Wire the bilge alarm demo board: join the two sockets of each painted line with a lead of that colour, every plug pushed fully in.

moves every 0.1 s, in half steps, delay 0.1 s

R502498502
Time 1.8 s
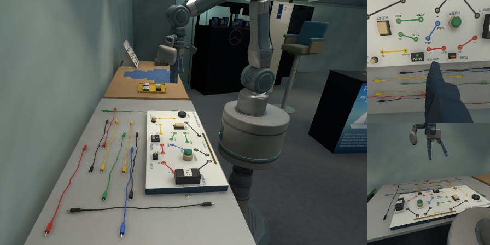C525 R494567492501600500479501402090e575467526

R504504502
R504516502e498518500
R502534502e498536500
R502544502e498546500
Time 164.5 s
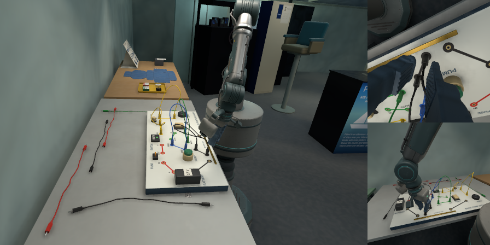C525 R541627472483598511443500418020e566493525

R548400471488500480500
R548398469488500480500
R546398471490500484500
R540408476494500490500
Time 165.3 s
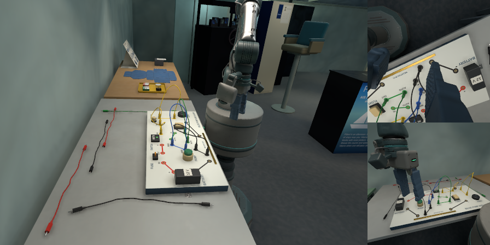C525 R557591461500600500443500418055e573483545

hold
hold
hold
B499504500
B495514500
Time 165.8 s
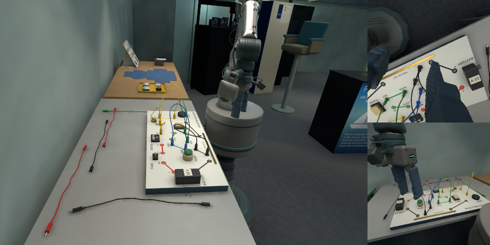C525 R558589461500600500443500418055e573483545

B489528500
B484541500
B482550500
B481553499
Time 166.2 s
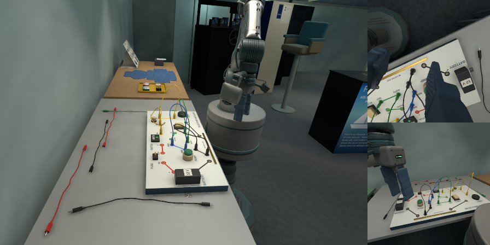C525 R560589450500600500443500418055e575483534

B482550499
B485541500
B489529500
B495514500
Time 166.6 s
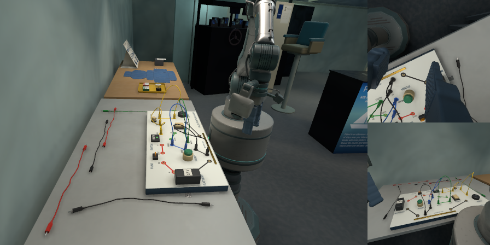C525 R562589427500600501443501418055e578483512

hold
hold
hold
hold
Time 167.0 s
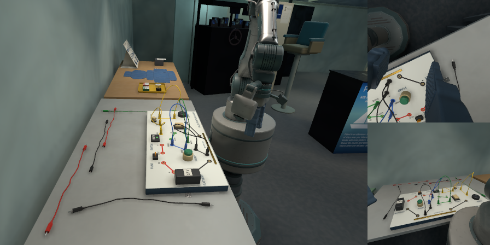C525 R563589424500600500443500418055e578482509

hold
hold
hold
R486514492498498496500
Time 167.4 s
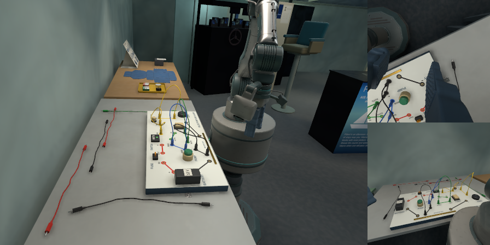C525 R563589424500600500443500418055e578483508

R470534480498494490500
R458550470494484478500
R454556465490476464475
R450556463487472456500
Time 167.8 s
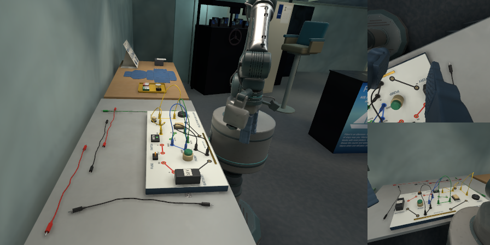C525 R558596420508600499448504415055e573486502

R452556465485470454500
R456552467485468454500
R460550470485468454500
R460548470485468454500
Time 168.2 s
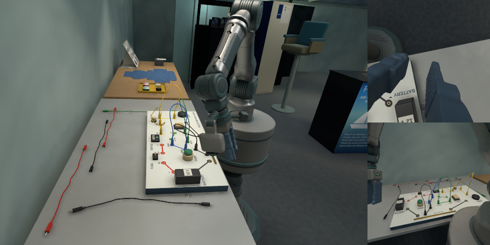C525 R547608412542591495470509405030e556497487

R462550472487470452500
R466554476487470452500
R472560480487470454500
R480568486487470454500
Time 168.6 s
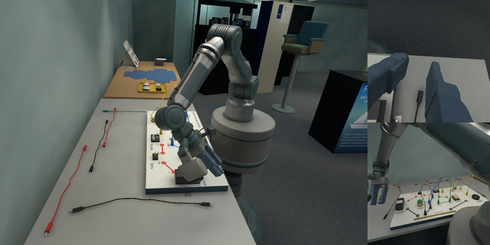C525 R538619406571570500495505400030e537521472

R490576492487470456500
R498578498488474460500
R504572502490480468500
R506560504494488480500
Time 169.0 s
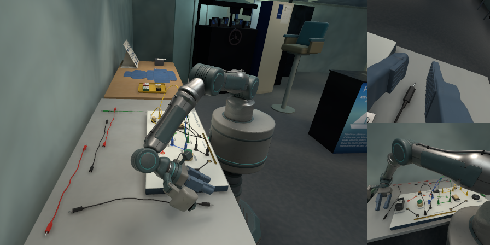C525 R535635403589544512517493402030e525556461

R506544504
R506522504
R504506502
hold
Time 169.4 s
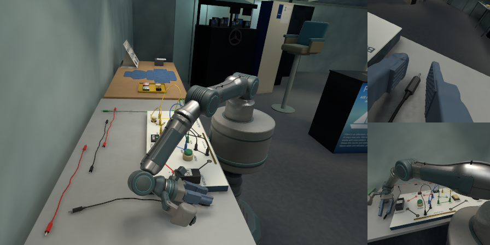C525 R535645403592536516521489403030e524573460

hold
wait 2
R504496502
R506496502
hold
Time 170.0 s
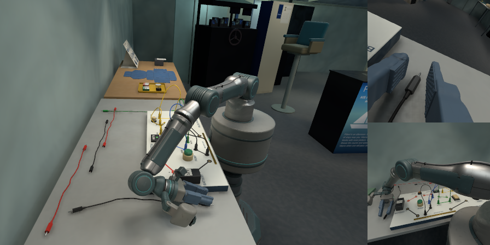C525 R535645403592537515521489403030e524573460

hold
hold
R500504506500500500493
R498512508
R500514506
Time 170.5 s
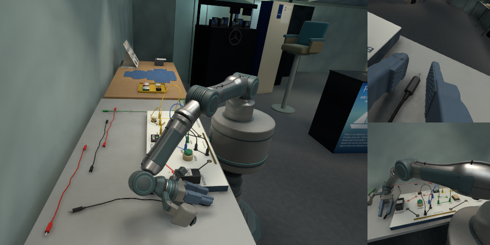C525 R535646404592537516521489403030e524573460

R502512504
R504508502
R502506502
R502504502
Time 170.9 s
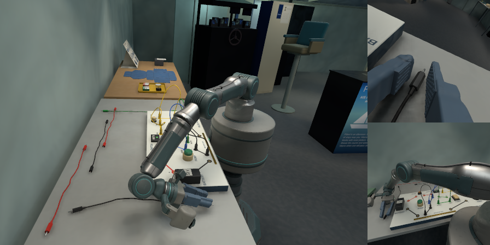C525 R535649404592536516521489403023e524575460

R502504502
hold
R504500502502500502494
R502502504
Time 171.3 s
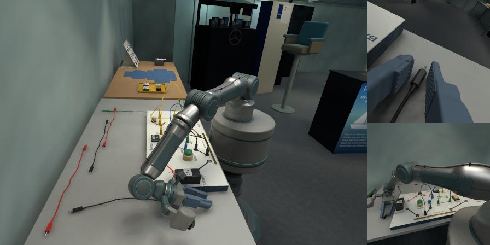C525 R535650404592536516521489403023e524577460

R502502504500500500490
R502504506
hold
hold
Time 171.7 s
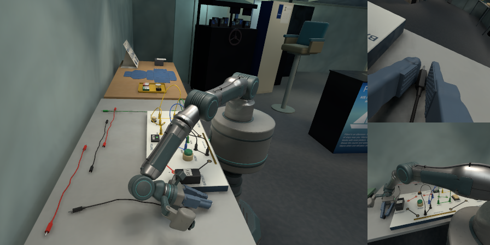C525 R535651404592537516521489403014e524577460

R502502504500500500495
hold
R504502504500500502496
hold
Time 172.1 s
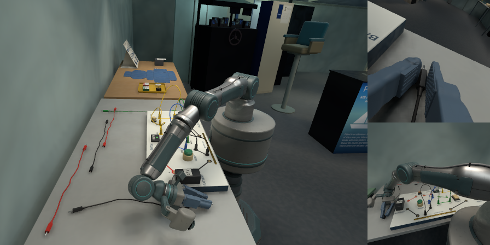C525 R535651404592536516521489403012e524577460

hold
hold
R502502504500500500500
hold
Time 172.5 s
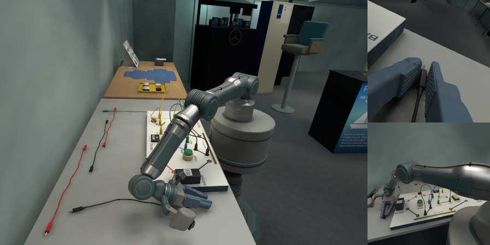C525 R535651404592537515521489403012e524577460

hold
R502478506500502506500
R500452508500502512500
R498430512500506526500
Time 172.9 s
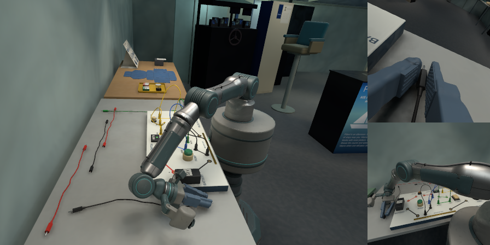C525 R535648405591538514520489403012e524574460

R498426516500508540500
R496424520499510552500
R496428524499510556500
R494430528499510556500
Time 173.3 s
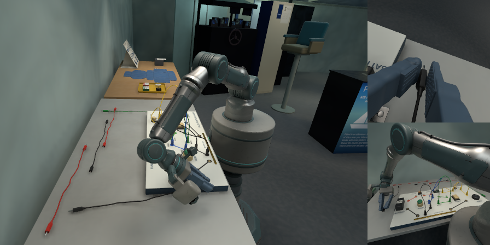C525 R534633408576564509516495401012e528541465

R492434532499512556500
R490442540499512556500
R489448548499512556500
R487462556499512558500
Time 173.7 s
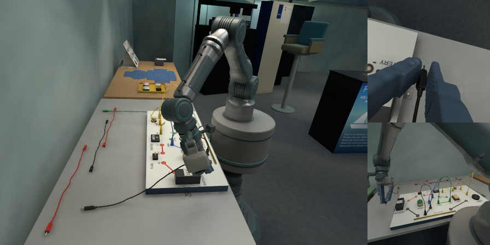C525 R531621416545589503508499400012e543511478

R485476564499512558500
R485496570499512556500
R485514572501512556500
R487530564501512552500
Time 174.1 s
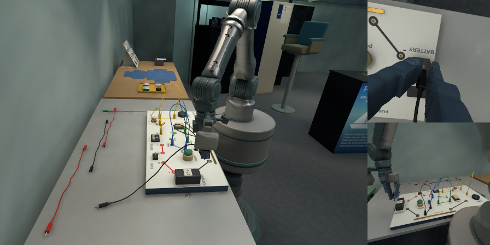C525 R528617429505600499499500400012e558493493

R489538550501510546500
R492542538502508540500
R494544528500508534500
R496548520500506526500
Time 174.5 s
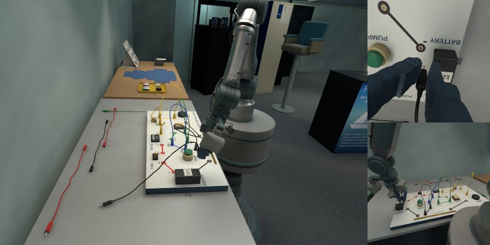C525 R526626439473596501492499400012e565490496

R496552516500504520500
R498552510
R500546506
R502530504
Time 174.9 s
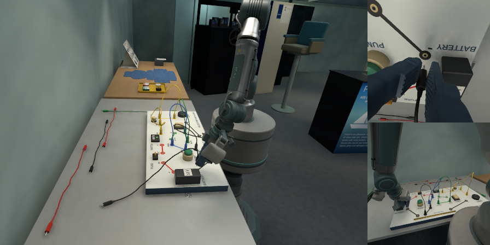C525 R525637442463593501490497401012e566494488

R502514504
hold
hold
hold
hold
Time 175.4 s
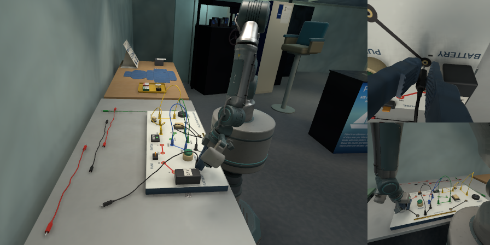C525 R525640442463593501490497401012e564496485

hold
R500498500
hold
R500498502
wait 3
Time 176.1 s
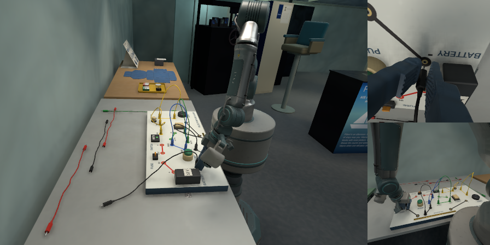C525 R525640442463593501490497401012e564497485

R502500500
R502502500
R502504500
R502504502
R502504502
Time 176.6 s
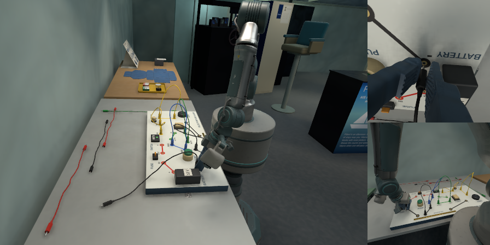C525 R525641442463593501490497401012e564497484

R502504502
R500504502
R500504502
hold
